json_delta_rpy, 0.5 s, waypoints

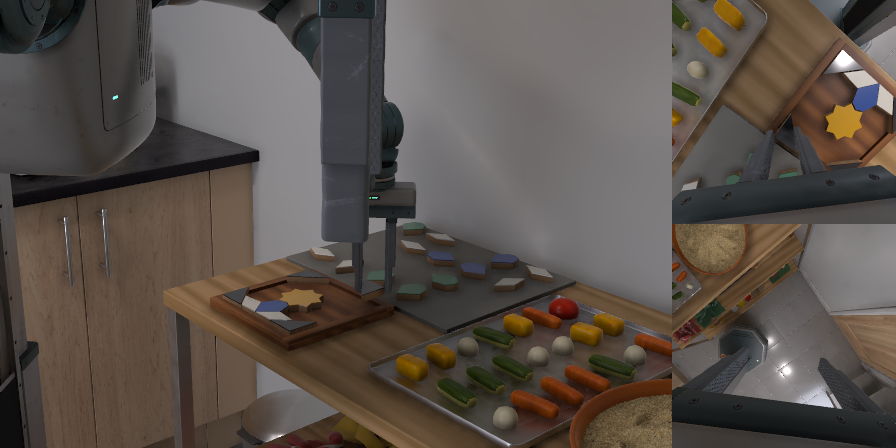R 405 -446 1331, 0 0 -100, 0 -100 0, 128. L 373 430 915, 1 1 -100, -100 -3 -1, 36. Base. Camera 445 -994 1487, -9 94 -32, 100 10 1

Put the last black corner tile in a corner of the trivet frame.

{"right": {"position": {"x": -0.2, "y": 0.5, "z": 0.2}}, "left": {"position": {"x": -5.6, "y": -7.9, "z": -3.7}, "rotation": {"roll": -0.4, "pitch": 0.1, "yaw": -1.4}, "grip": 0.25}, "base": {"forward": -0.1, "left": 0.0, "turn_left": 0.0}}
